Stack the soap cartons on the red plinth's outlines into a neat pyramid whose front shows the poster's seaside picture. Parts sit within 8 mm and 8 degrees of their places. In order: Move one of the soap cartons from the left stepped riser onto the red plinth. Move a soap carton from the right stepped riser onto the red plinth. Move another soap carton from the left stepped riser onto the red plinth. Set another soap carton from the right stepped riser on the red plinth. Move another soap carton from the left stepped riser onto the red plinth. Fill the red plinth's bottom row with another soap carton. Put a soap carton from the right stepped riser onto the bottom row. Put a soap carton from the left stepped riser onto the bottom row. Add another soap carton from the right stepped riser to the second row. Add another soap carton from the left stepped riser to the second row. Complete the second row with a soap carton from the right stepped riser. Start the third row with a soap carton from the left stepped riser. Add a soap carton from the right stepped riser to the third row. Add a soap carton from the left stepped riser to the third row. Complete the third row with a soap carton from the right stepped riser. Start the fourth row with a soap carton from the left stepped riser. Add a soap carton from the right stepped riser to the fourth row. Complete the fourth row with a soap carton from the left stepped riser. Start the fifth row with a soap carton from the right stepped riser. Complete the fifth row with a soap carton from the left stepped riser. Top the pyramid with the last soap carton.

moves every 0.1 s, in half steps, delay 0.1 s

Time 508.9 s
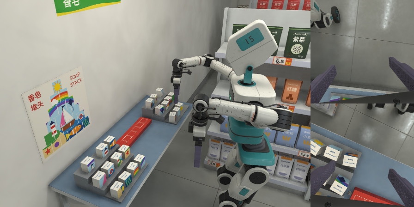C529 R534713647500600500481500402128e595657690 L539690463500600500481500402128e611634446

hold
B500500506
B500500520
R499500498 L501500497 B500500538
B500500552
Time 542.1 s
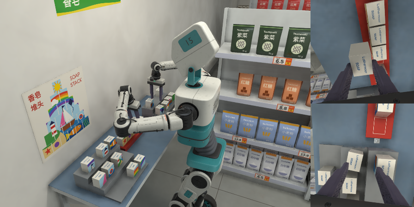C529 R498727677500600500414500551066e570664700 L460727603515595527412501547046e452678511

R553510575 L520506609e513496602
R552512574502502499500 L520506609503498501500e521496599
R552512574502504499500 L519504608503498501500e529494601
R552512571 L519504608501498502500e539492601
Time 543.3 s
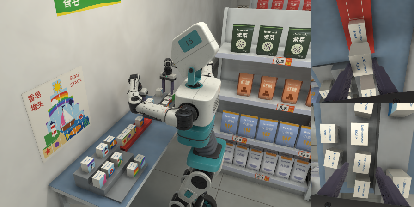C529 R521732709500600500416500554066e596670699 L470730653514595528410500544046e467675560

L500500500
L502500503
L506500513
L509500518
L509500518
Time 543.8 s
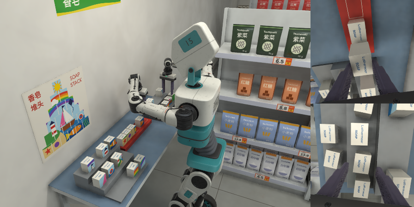C529 R521732709500600500416500554066e596670699 L470730654514595528410500544046e468675561

L506524513
L502570506
L500592500
L499582498
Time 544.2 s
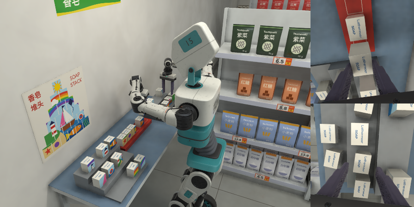C529 R521732709500600500416500554066e596670699 L471737657514595527410500544046e470679564

L500556500e504524499
L502534499e503512501
L500518500500500500520e502506499
L500508500
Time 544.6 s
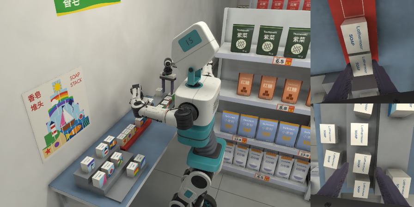C529 R521732709500600500416500554066e596670699 L471751657514595528410500544046e471686563

hold
hold
hold
hold
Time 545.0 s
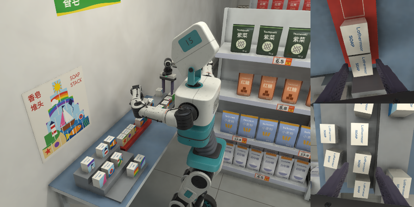C529 R521732709500600500416500554066e596670699 L471752657514595528410500544066e471686564

L499484498
L498460497
L491446482498500501500
L479446458497500502500
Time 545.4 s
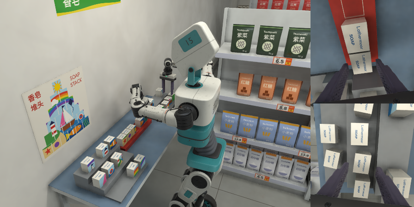C529 R521732709500600500416500554066e596670699 L471748656514595528410500544066e470684563

L465458434494500502500
L455474415492500503500e455484434
L451484405492500503500e455482422
L450488401491500504500
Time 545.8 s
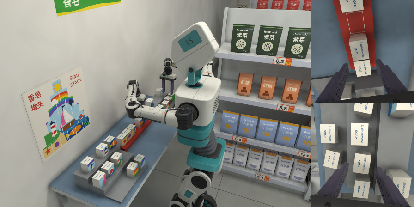C529 R521732709500600500416500554066e596670699 L464739643511596524410500544066e462680552

L449488399491500504500
L450486401489500502500
L449488399489500502500
L450488401491502504500
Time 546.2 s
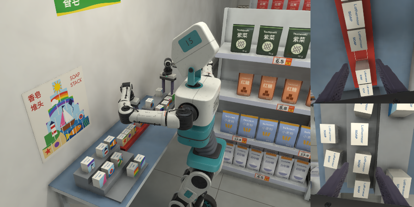C529 R521732709500600500416500554066e596670699 L453736621508598518410499543066e454677534

L450486401491502504500e488484428
L450486401489500502500e493480428
L450488401489500502500
L450488401492500503500
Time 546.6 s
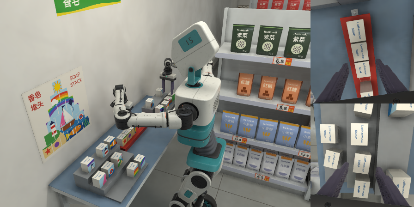C529 R521732709500600500416500554066e596670699 L442733599505599512410500544066e452674517

L449486402492500503500
L449486402491500504500
L450486404491500504500
R500500500 L452486402491500504500e511486445
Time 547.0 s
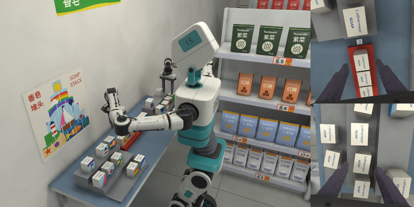C529 R521732709500600500416500554066e596670699 L431730577503600506410500544066e452673502

L458488415491500504500e510484457
L468492437
L480496463497500502500
hold
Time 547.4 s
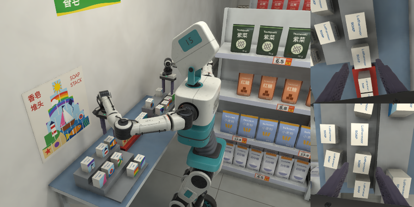C529 R521732709500600500416500554066e596670699 L422727559501600501410500544066e455671491

L499498498
hold
L500500500
L500516500
